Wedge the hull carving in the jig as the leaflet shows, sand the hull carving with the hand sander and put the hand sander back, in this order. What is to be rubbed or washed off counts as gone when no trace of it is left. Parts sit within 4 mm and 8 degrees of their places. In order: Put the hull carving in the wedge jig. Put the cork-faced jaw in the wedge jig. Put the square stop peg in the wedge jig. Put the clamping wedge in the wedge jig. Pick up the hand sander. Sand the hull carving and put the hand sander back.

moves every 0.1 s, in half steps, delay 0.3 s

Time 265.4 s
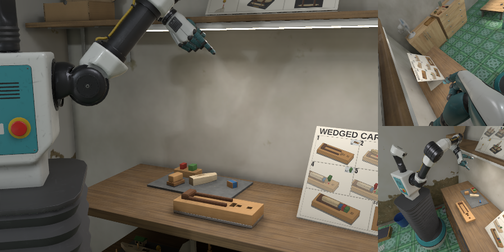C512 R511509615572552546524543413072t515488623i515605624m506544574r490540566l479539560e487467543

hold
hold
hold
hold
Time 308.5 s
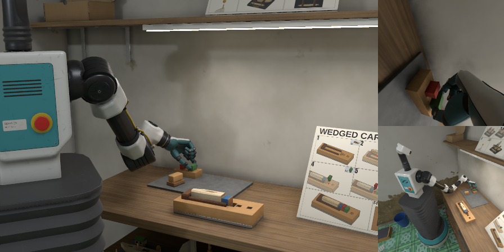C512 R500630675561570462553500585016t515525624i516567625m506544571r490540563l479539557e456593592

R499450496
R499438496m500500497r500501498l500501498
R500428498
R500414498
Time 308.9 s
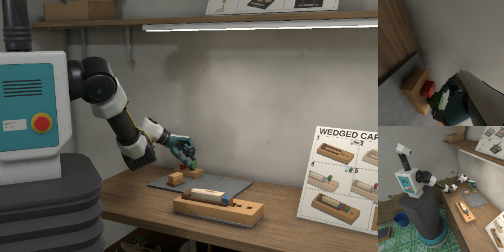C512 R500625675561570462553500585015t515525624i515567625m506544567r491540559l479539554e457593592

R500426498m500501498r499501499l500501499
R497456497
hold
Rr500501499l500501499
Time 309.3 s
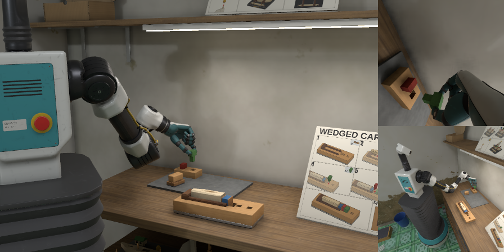C512 R500611675561570463552500585015t515525624i515566625m506544565r491541558l479540552e460590594

R500496498
B500500499
B496498491
B488494475
B479489458
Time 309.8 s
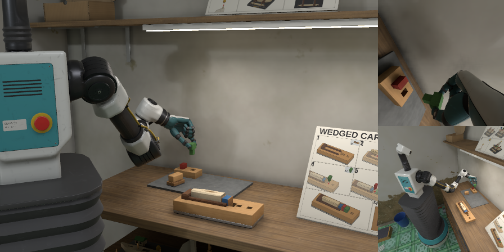C512 R500608675561570462553500585016t515525624i515566625m506545563r490542556l478542551e460590594

B473486445
B468484436
B467484434
B469485437
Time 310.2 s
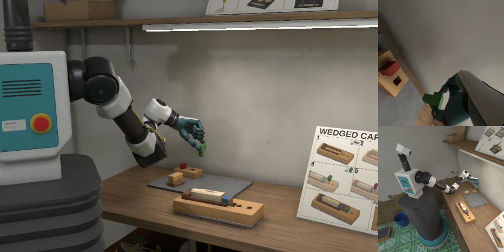C512 R518608661558569457560500580016t515525624i515566625m506545563r490542556l478542551e475590580

B473487445
R493496504499500498500 B479490458
B488494474
Rt502515497i501487497r500501500
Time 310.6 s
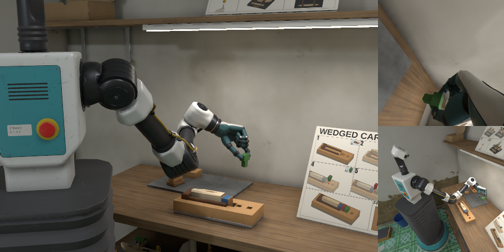C512 R553608623548570447574500567016t515525624i515566625m506545563r490542556l478542551e493590555

hold
hold
hold
hold
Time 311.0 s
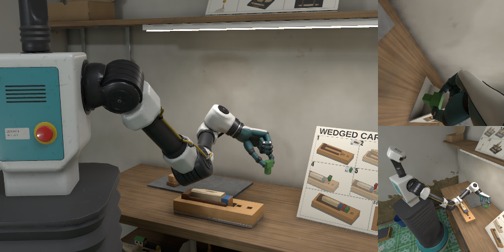C512 R562608609545570444578500562016t515525624i515567625m506545563r490542556l478542551e497590548

hold
hold
hold
hold
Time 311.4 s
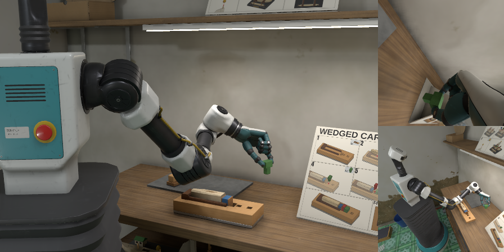C512 R562608610545569444578500562015t516526624i515568625m506545563r490543556l478542551e497590548

R480492475500494500500t500513497
R462488451500488500500
R447492429502484499500
R441498424502480499500
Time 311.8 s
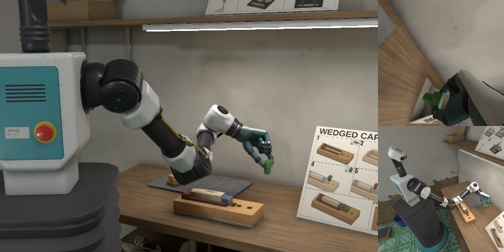C512 R562608610545569444578500563015t516526624i515568625m506545563r490543556l478542551e498591546

R434506417501476497500
R430508414501474497500
R430512414500472500500
R434516417500474500500
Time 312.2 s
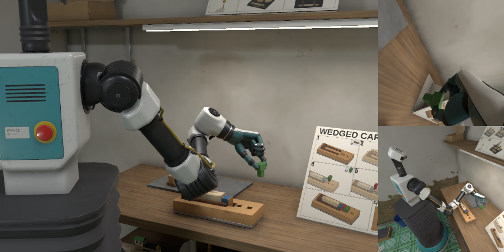C512 R552608597553569451569498572015t515526624i515567625m506545563r490543556l478542551e502597525

R442526428498478501500
R454536442500482500500
R468544464500488500500
R482542481500494500500
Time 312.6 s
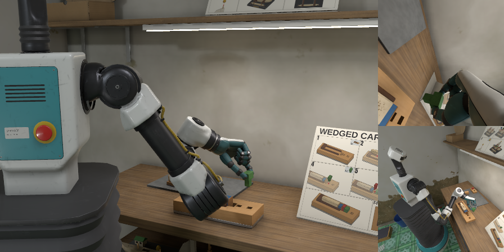C512 R539611581562569462555497584015t515526624i515567625m506545563r490543556l478542551e505598501

R491528494498498501500
R496510498
hold
hold
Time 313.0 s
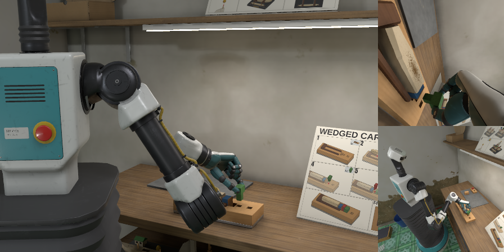C512 R534619574564569467548497587015t515526624i515567625m506545563r490543556l478542551e501599492

hold
hold
R497498502
R498498504
hold
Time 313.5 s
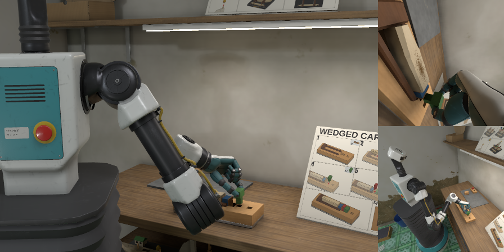C512 R534620574564569466548498588015t515526624i515567625m506545563r490543556l478542551e501599492

R497498502
hold
hold
hold
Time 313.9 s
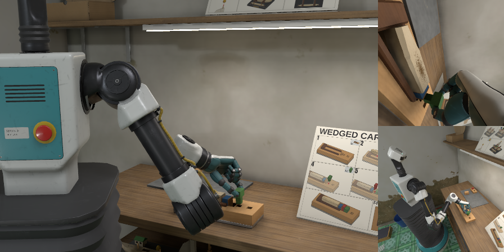C512 R534620575564569466548498587015t515526624i515567625m506545563r490543556l478542551e500599492

R497500499501494504500
R497502499502492506500
R499504498501494504500
R497504499
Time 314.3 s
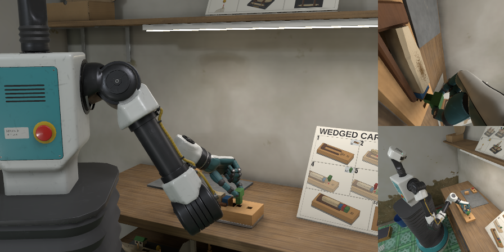C512 R534620575564570467547498588015t515526624i515567625m506545563r490543556l478542551e501599491

R496504501
R497504502
R498506501
R498508501t500513497i503485496
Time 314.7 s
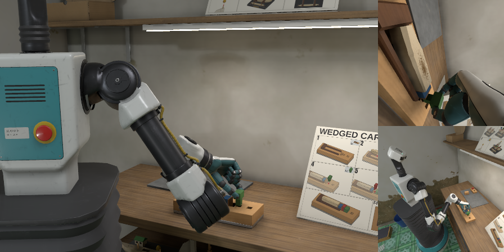C512 R534622574563571469545499589015t515526624i515567625m506545563r490543556l478542551e503597490

hold
hold
hold
R498494501
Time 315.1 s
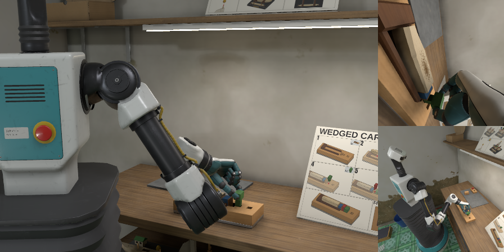C512 R534623575563571469545499589015t513526624i515567626m506545563r490543556l478542551e502598490

R497488502t503513497
R497488502
hold
hold
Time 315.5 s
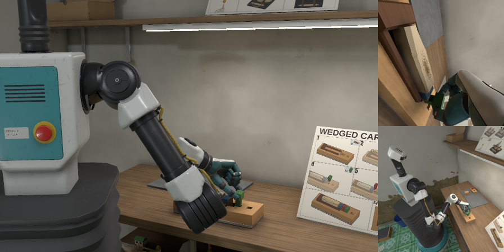C512 R534622575563571469545499589015t513526624i516567625m506545563r490543556l478542551e503597490

hold
R496498501497502492500
R496498501495504486500
R494500502
R497502502t503513496i501487496
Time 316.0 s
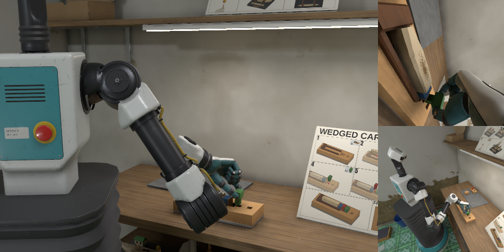C512 R534622575563571469545499589015t514526624i516567625m506545563r490543556l478542551e501598490

R498504501499500498500
R497504499
R497506499
R498506501
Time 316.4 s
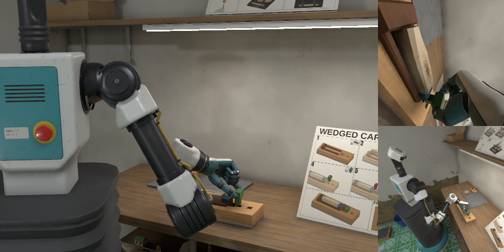C512 R533622575567567466547498588015t515526624i516566625m506545563r490543556l478542551e497601491

R498506501
hold
R497502499
hold
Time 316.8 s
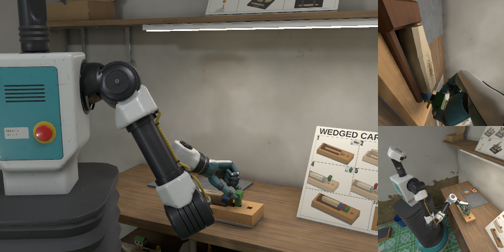C512 R533623575567566466547498588015t515526624i515567625m506545563r490543556l478542551e496602491

hold
R498494501500500500500
R498488501
hold
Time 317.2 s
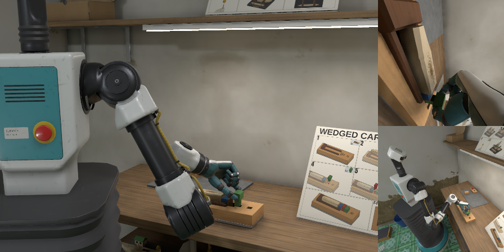C512 R533623575567566466546498589015t515526624i515567625m506545563r490543556l478542551e496602491

hold
hold
R497498499495498496500
R499500498490496492500
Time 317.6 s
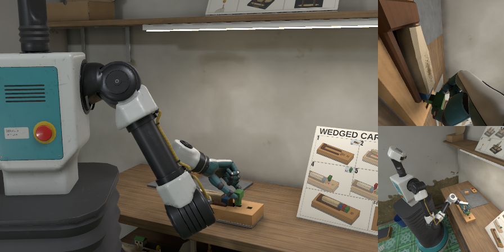C512 R534622575567566466546498589015t516526624i515567625m506545563r490543556l478542551e496601492

hold
hold
Rt500513497
hold
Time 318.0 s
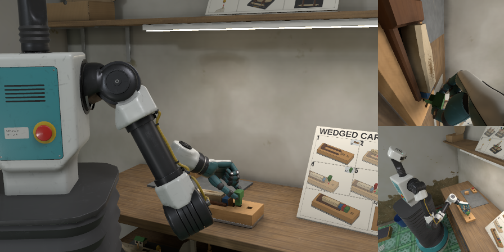C512 R534623574570562465545500589015t516526624i515567625m506545563r490543556l478542551e495602492

hold
R498498501499498498500
R498500501
R498504501
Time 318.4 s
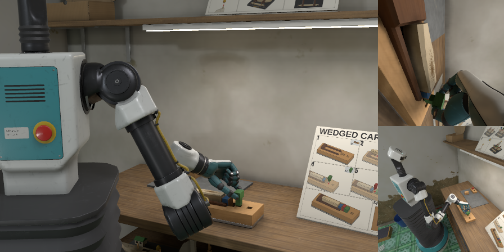C512 R534623574570562465545500589016t516525624i515567625m506545563r490543556l478542551e495602492

R498504501
R498504501
R498504501
R497504499
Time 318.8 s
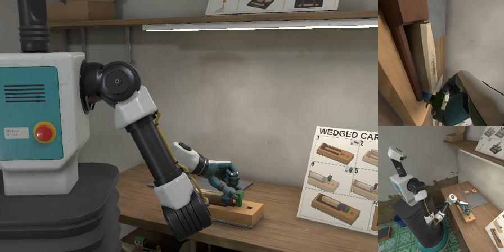C512 R534624575570562465544500590016t516525624i515567625m506545563r490543556l478542551e494603492

hold
R498498501
hold
hold
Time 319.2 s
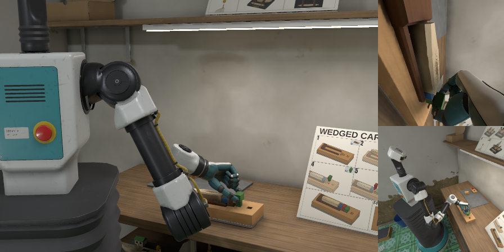C512 R534625574571562465544500590016t516525624i515567625m506545563r490543556l478542551e494603491

R498506501
R498514501
R497518499
R497516499
